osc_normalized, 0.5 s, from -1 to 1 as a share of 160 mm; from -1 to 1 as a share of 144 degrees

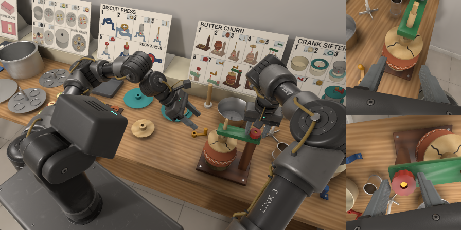R 601 -160 252, 0 0 -100, -36 93 0, 47. L 527 44 251, 29 -66 -69, -92 -40 -1, 56. Camera 5 -251 931, 54 41 -74, 60 -80 -1

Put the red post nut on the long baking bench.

[0.002, 0.004, -0.003, -0.001, 0.000, -0.085, 0.88, 0.000, 0.000, 0.000, 0.000, 0.000, 0.000, -0.02]
